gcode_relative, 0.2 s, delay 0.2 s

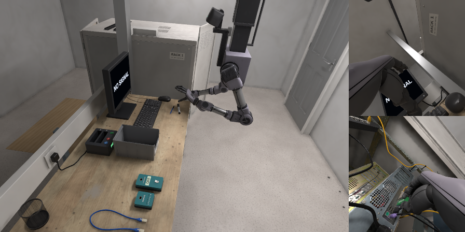R 451 -443 748, 99 -4 -9, -3 -100 7, 7, tips 15 35 125, 21 56 124, 5 58 125, -12 43 56, -28 40 51. L 389 132 1020, 96 -12 -25, -22 18 -96, 96, tips 15 12 123, 26 -105 124, 5 -106 125, -16 -106 122, -40 -102 103. Base. Camera 242 1543 1788, 10 -82 -57, -99 -16 6

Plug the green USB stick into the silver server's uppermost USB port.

T1 G91 G1 X9.6 Y-0.6 Z-0.7 A0.0 B0.0 C0.0 S0.0
